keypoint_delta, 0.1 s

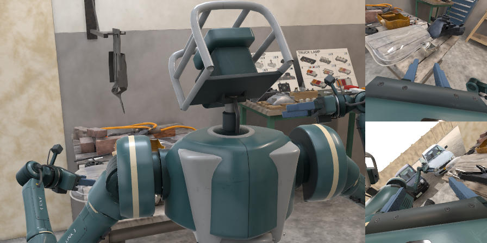R 305 282 1145, -99 13 10, 14 38 91, 110. L -319 517 1208, 57 41 72, 77 4 -64, 38. Base. Camera 694, 0 26 97, 100 2 0

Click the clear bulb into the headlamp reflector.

R500500500 L492540521498516492498517493
